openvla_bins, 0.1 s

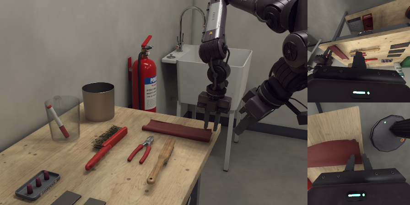R 209 87 1207, -6 91 40, 91 22 -36, 24. L 223 70 858, -40 65 65, -68 27 -69, 0. Camera 582, 1 -93 -38

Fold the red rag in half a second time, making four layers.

128 130 129 128 128 128 56 128 128 128 128 128 128 0
